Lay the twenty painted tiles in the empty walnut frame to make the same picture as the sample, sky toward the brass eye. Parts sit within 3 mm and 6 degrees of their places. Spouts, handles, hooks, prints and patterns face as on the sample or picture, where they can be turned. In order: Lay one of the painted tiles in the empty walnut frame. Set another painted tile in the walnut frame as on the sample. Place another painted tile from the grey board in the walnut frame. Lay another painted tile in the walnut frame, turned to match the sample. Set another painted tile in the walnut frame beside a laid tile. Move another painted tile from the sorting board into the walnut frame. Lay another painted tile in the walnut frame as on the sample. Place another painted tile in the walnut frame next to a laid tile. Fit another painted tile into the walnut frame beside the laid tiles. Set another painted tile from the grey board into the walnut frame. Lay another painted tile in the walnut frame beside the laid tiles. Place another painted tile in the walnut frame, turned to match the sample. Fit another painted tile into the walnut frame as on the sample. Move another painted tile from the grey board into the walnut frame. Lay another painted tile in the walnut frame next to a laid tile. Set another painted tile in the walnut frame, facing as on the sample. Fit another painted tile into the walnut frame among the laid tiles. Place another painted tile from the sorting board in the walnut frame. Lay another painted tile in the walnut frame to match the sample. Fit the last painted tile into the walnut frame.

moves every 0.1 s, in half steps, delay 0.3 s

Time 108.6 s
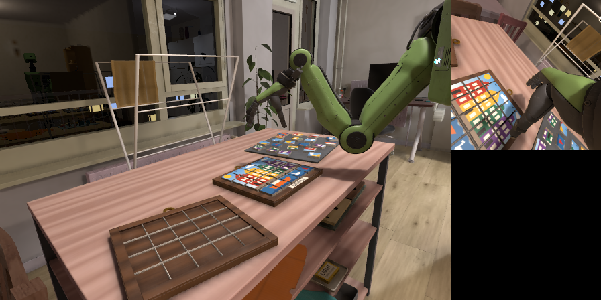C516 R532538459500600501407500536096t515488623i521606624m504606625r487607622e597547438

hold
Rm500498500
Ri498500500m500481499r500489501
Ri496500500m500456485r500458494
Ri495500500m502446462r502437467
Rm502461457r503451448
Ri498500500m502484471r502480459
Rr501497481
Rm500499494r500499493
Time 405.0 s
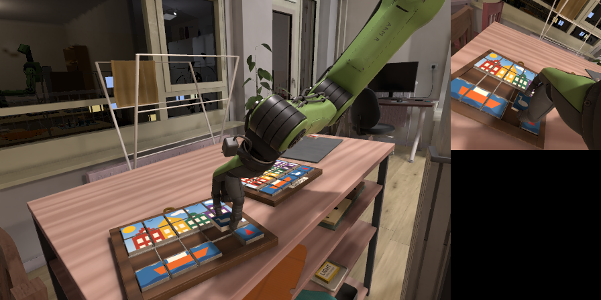C516 R497564356488598487448505585025t515519624i515574625m506545563r490542556e560516400

hold
hold
R500500502500500500500 B500500500
R499502510502502502500
R497504520502504502500
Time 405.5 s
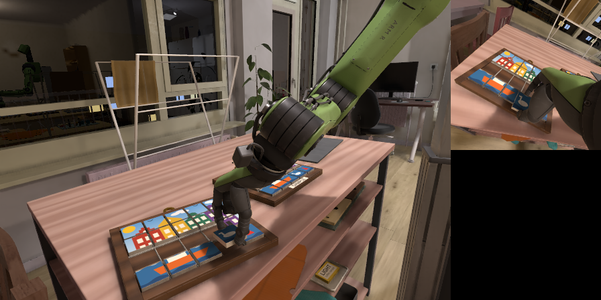C516 R498564348488598487444504583025t515519624i515574625m506545563r490542556e559516396

R496514528502504504500
R496522530502504502500
R498528522
R499526508
R500520500498500498500
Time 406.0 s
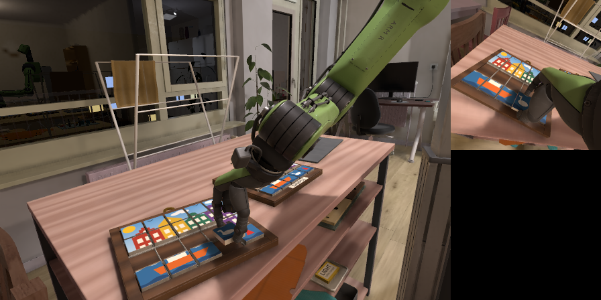C516 R498566353486598489446502584025t515519624i515574625m506545563r490542556e559515400

R500514498
hold
hold
hold
R502500500
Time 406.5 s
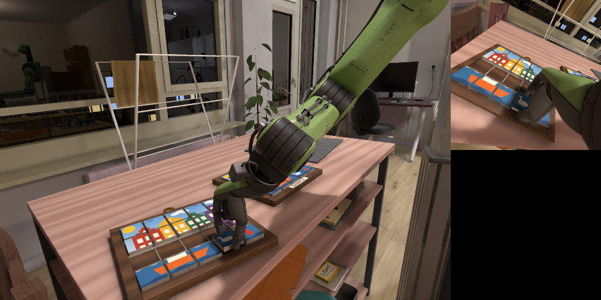C516 R497572355487598488446503584025t515519624i515574625m506545563r490542556e560516399

hold
R502502500
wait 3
Rt501505499i501494499
Rt499500500i500499500
Rt500499500i500502500
Rt500498500i500503500
Rt500497500i500504500
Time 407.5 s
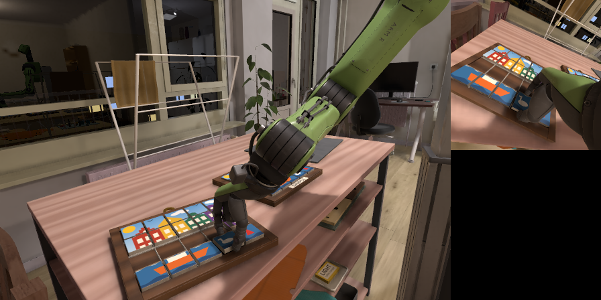C516 R497572355487598488446503584026t515519624i515574625m506545563r490542556e560516399

Rt500496500m500500501
Ri500502500m500499505r500499505
Ri500501500m500500506r500498506
Ri500501500m500500506r500498506
Rm500500505r500499505
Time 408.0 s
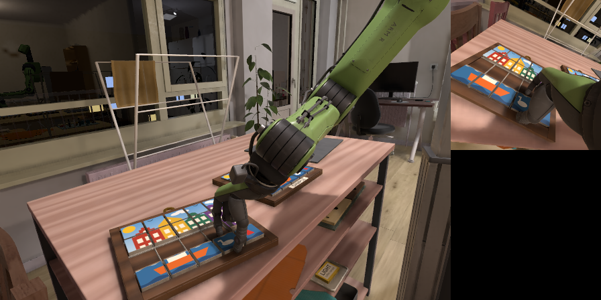C516 R497572355487598488446503584033t515514624i515579625m506544565r490542558e560516399

Rm500499504
Rm500499503
hold
Rr500500501
hold
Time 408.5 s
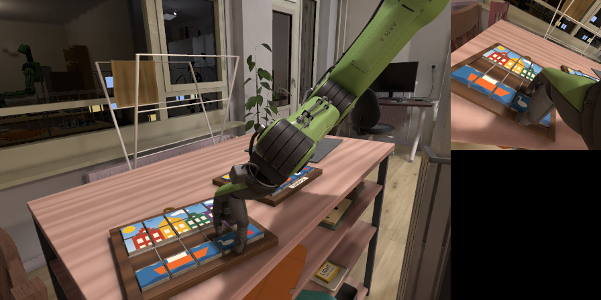C516 R497572355487598488446503584033t515514624i515580625m506543573r490540565e560516399

R502494500
R502488500500500502500
R498476500502500502500
R494464498504502502500
R484462499510506497500
R468472504513510491500
R455484511517514483500
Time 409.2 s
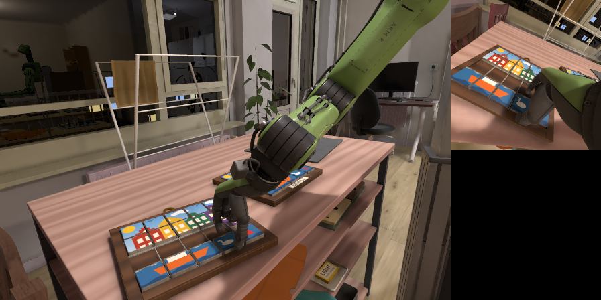C516 R497568355486598489446502584033t515514624i515580625m506543574r490540566e559515400

R451492520518518477500
R458498529518520475500
R469502536516520473500
R482502533512516477500
R492502525507510485500
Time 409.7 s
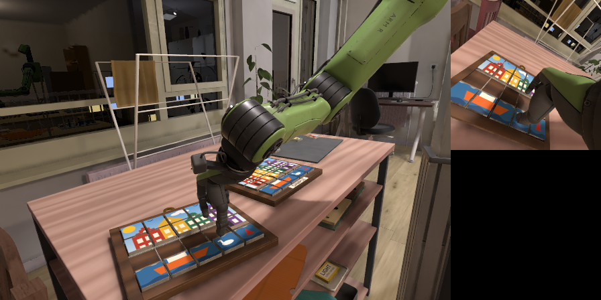C516 R488563358499600504457496590033t515514624i515580625m506543574r490540566e550510386

R497502514503504492500
R501502508502502498500
hold
hold
R500498500500500500500
